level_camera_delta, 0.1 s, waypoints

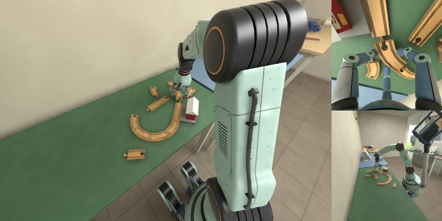R 88 463 530, -2 100 6, -62 -6 79, 47, tips 0 -30 146, 30 17 147, -26 16 146. Base. Camera 504, 0 76 65, 100 0 0

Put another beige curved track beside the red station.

R505504499494500498485t500504499i491495498m502501500 B500500500
